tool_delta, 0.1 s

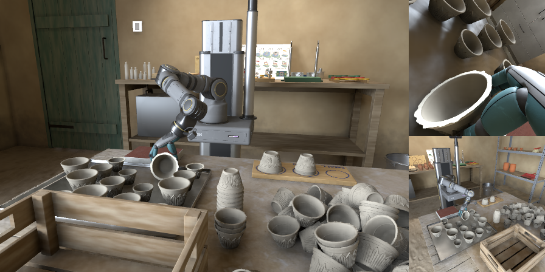R -135 332 908, 0 100 10, -100 1 -3, 63, tips 13 0 105, 17 80 107, 3 70 106. Base. Camera 379, 0 25 97, 100 0 0

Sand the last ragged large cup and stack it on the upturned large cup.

R499499503500497500485t500511501i500497501m500493499 B500500500
